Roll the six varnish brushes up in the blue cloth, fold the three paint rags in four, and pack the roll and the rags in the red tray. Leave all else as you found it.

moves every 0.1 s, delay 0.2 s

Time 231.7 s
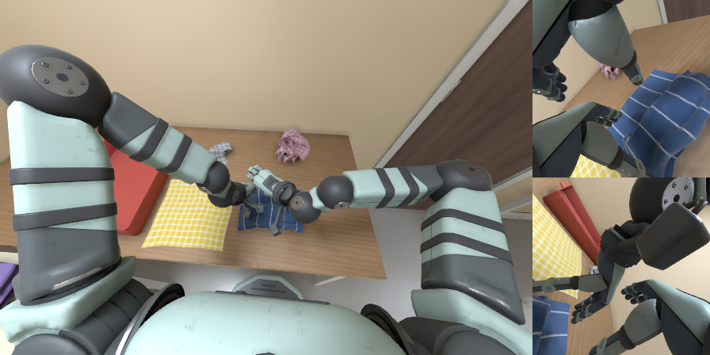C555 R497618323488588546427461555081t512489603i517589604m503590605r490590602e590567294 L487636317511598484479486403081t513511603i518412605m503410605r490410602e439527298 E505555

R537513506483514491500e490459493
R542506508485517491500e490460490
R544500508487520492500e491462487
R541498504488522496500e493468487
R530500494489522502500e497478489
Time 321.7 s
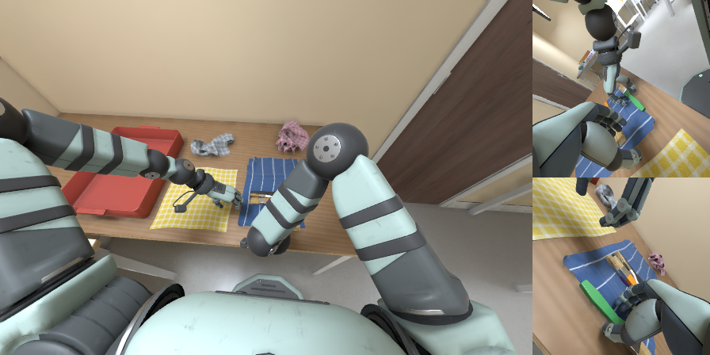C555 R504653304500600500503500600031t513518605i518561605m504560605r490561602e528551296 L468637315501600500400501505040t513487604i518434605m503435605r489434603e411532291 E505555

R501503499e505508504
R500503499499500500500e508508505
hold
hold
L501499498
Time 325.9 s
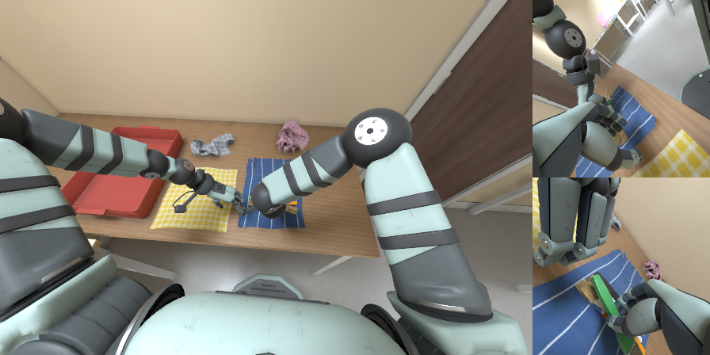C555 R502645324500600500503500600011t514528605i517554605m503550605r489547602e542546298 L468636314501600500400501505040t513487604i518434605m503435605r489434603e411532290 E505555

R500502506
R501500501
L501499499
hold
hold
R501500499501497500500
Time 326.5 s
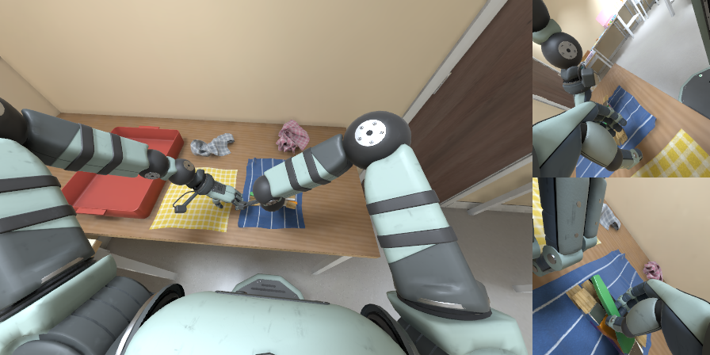C555 R502646328500600500503500600011t514528605i517554605m503550605r489547602e543548299 L469636314501600500400501505040t513487604i518434605m503435605r489434603e411532290 E505555

R500501498501493500500
R500501498500490500500
R501501498500489500500
R501501498500489500500
R500501499500490500500
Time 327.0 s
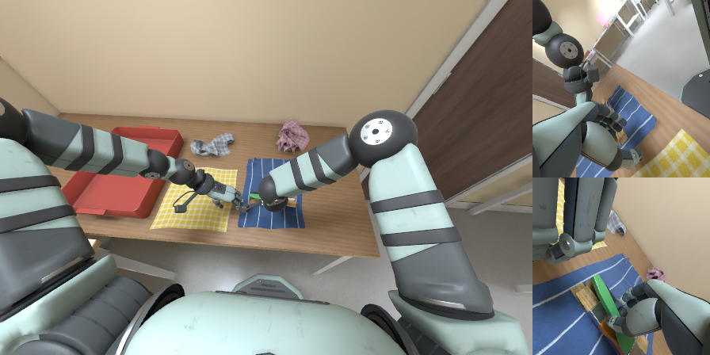C555 R502647328500600500491500600011t514528605i517554605m503550605r489547602e546547300 L469636314501600500400501505040t513487604i518434605m503435605r489434603e411532291 E505555

R500501498500491500500
R500500498500492501500
R500499499500495501500
R501499499
hold
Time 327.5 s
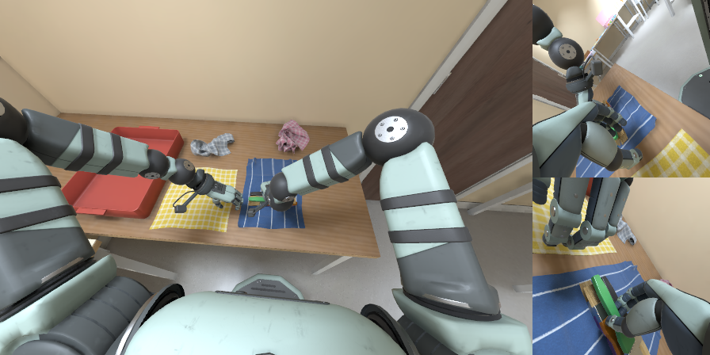C555 R501648328500600500474500597011t514528605i517554605m503550605r489547602e551547300 L468637314501600500400501505040t513487604i518434605m503435605r489434603e411532290 E505555

hold
hold
R501501499
R501502499
R500503499
R500503499
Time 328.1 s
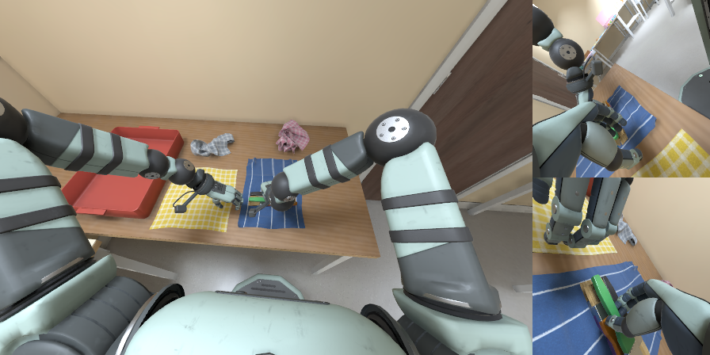C555 R501648328500600500474500597011t514528605i517554605m503550605r489547602e552547300 L468636314501600500400501505040t513487604i518434605m503435605r489434603e411532290 E505555

R501503499
R501499499
hold
hold
hold
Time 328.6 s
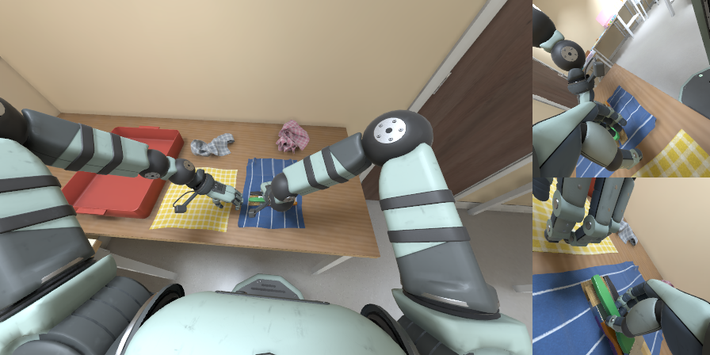C555 R501649328500600500474500597011t514528605i517553605m503550605r489547602e552548300 L468637314501600500400501505040t513487604i518434605m503435605r489434603e411532291 E505555

hold
hold
hold
Rt500515495i500492498m500497499
Rt500507498i500496499m500499499r500499500
Rt500499500i500500499m500501500r500501500
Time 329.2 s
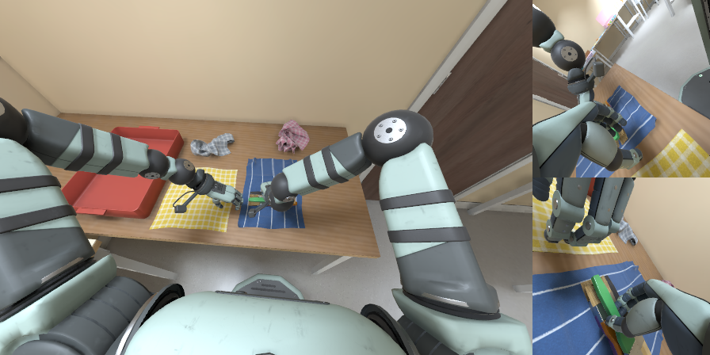C555 R501649328500600500474500597011t514528605i517553605m503550605r489547602e552548300 L468636314501600500400501505040t513487604i518434605m503435605r489434603e411532291 E505555

Ri500501500
Rm500501500r500501500
Rt500499500i500501500m500501500r500501500
Rt500498500i500502500m500502500r500502500
Rt500494500i500506500m500505500r500506500
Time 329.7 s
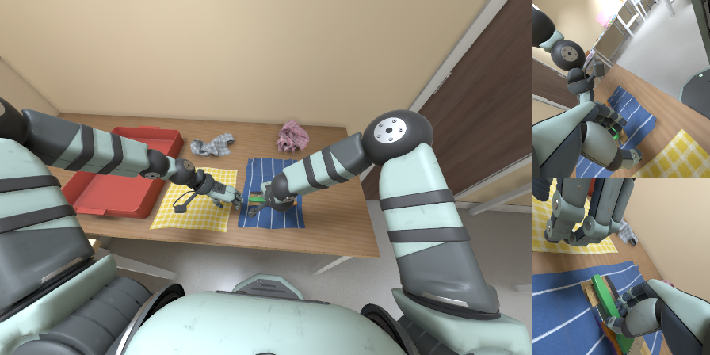C555 R501649328500600500474500597014t514526605i517555605m503551605r489549603e552548300 L468636314501600500400501505040t513487604i518434605m503435605r489434603e411532290 E505555

Rt499494499m500505500r500509500
Rt499496499m500504500
Ri501502500
Rt499500500r501501499
Ri501500500
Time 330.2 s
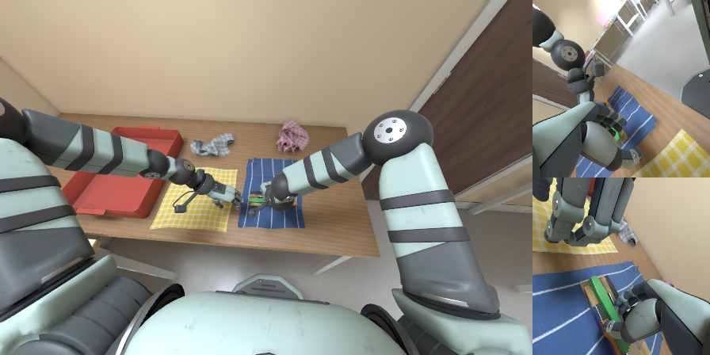C555 R501649328500600500474500597026t513521605i517561605m503556605r489557603e552548300 L468636314501600500400501505040t513487604i518434605m503435605r489434603e411532291 E505555

Ri500499500
hold
hold
hold
R501498498
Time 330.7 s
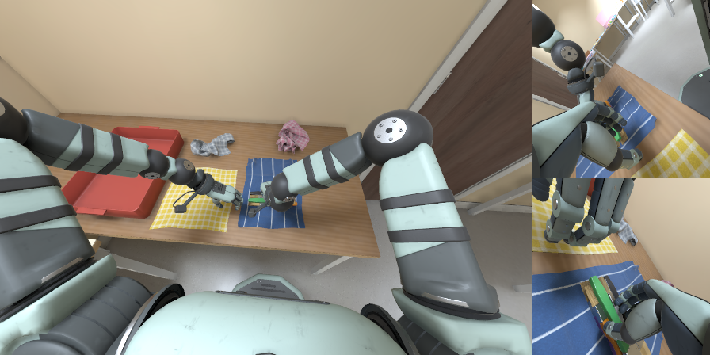C555 R501649328500600500474500597026t512520605i518561605m503557605r490558602e552548300 L468637314501600500400501505040t513487604i518434605m503435605r489434603e411532290 E505555

R501497498
R501493499
R501487499i500499500
R501483499i500498500
R501481499500500499500i500498500
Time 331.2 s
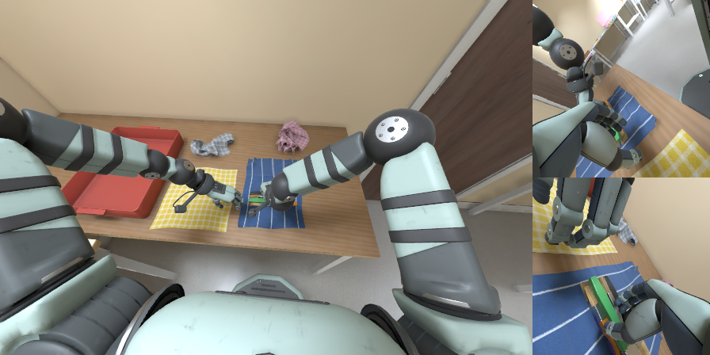C555 R501648328500600500474500597026t512520605i518560605m503557605r490558602e552547300 L468637314501600500400501505040t513487604i518434605m503435605r489434603e411532290 E505555

R501485499i500498500
R500493499
hold
hold
hold
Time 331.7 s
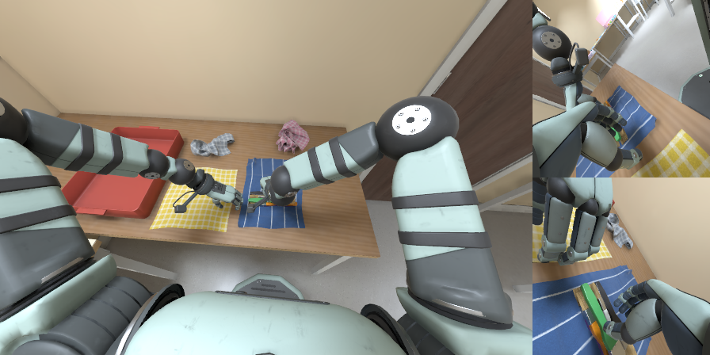C555 R501640328500600500474500597025t512520605i518558605m503557605r490558602e553541298 L468636314501600500400501505040t513487604i518434605m503435605r489434603e411532291 E505555

Rt500499500i500503500m500499500
Rt500491502i499512502m500490493r500494497
Rt500480501i497522501m501482479r501482485
Rt500473499i495526498m502483467r502475467
Rt500478497i496519496m502490468r501484461
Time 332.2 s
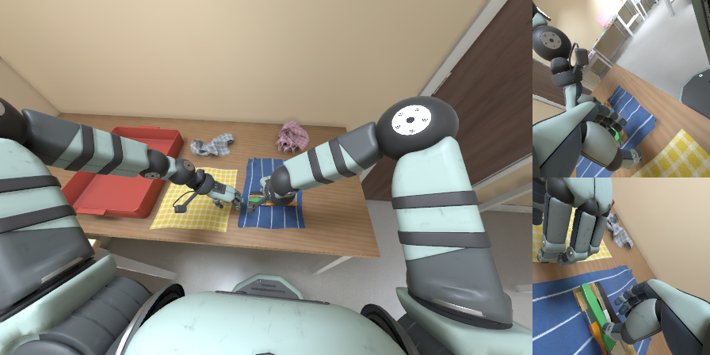C555 R501640328500600500474500597030t512515606i517565607m503551601r490554600e553541297 L468637314501600500400501505040t513487604i518434605m503435605r489434603e411532291 E505555

Ri498510497m501498481r501495473
Rm500499491r500501487
Rm500500496r500500495
Rr500500497
Rm500500499
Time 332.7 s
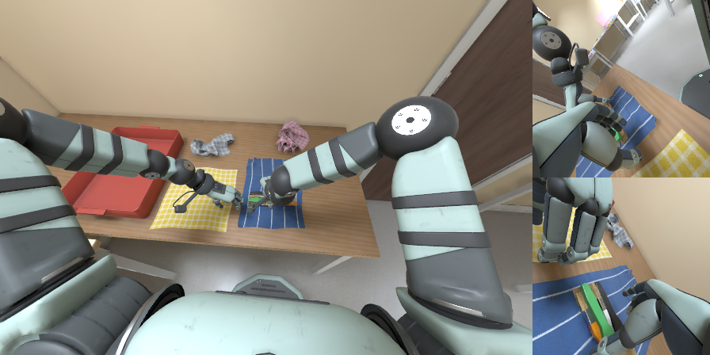C555 R501640328500600500474500597060t512490603i513589604m505537564r491534558e553541297 L468637314501600500400501505040t513487604i518434605m503435605r489434603e411532290 E505555

Lt500501500i500499500
Lt500506501i499493501m500508497r500505498
Lt500514501i497485501m501522483r501520489
Lt500519499i496481499m501527467r502529473
Lt500517498i496485497m501518464r502526462
Lm500507476r502513466
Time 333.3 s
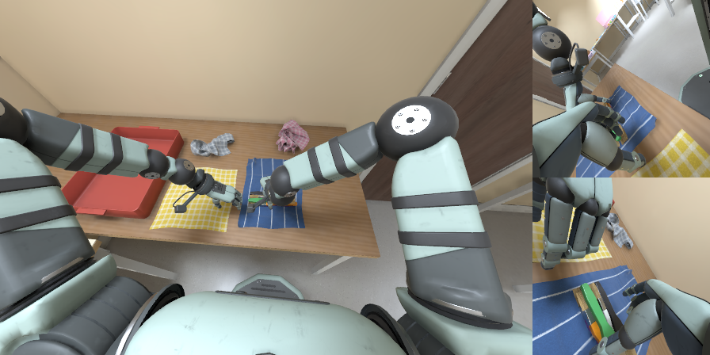C555 R501640328500600500474500597061t512490603i513589604m505537563r491534556e553541297 L468637314501600500400501505047t513497605i516422607m504451595r490448596e411532290 E505555

Lm501501490r501503480
Lm501501496
hold
Lr500500499
hold
R503499498500498500500t501507501i500492501 Lt500493501i500502500
